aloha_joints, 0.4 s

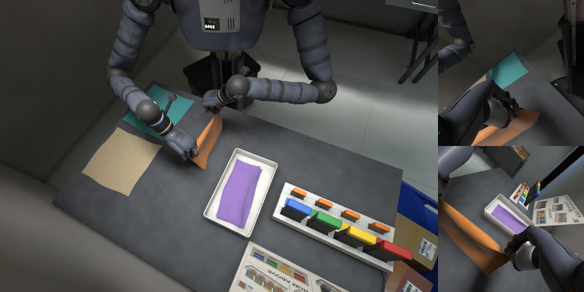R joints 19 36 -34 116 -126 73 156, 437 -113 128, 5 -2 -100, 39 92 0, 0, tips 15 49 121, 23 54 125, 6 57 124, -10 43 56, -22 41 51. L joints 32 26 -69 125 61 -77 -32, 243 -28 128, 0 0 -100, 39 92 0, 0, tips 16 -39 123, 24 -51 126, 5 -49 125, -10 -43 56, -22 -42 51. Torso joints 796. Base. Camera 820 72 891, -47 -9 -88, -7 100 -6
[0.551, 0.460, -1.200, 2.188, 1.056, -1.336, -0.557, 0.00, 0.016, -0.039, 0.123, 0.024, -0.051, 0.126, 0.005, -0.049, 0.125, -0.010, -0.043, 0.056, -0.022, -0.042, 0.051, 0.336, 0.625, -0.590, 2.022, -2.193, 1.269, 2.720, 0.00, 0.015, 0.049, 0.121, 0.023, 0.054, 0.125, 0.006, 0.057, 0.124, -0.010, 0.043, 0.056, -0.022, 0.041, 0.051, 0.796, 0.000, 0.000, 0.000]

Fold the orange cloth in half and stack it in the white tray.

[0.635, 0.448, -1.137, 2.055, 1.188, -1.343, -0.665, 0.00, 0.017, -0.056, 0.117, 0.021, -0.041, 0.122, 0.005, -0.041, 0.120, -0.011, -0.044, 0.055, -0.021, -0.041, 0.051, 0.456, 0.551, -0.608, 1.871, -2.204, 1.271, 2.649, 0.00, 0.017, 0.058, 0.117, 0.022, 0.047, 0.122, 0.006, 0.052, 0.121, -0.010, 0.043, 0.056, -0.021, 0.041, 0.051, 0.796, 0.000, 0.000, 0.000]
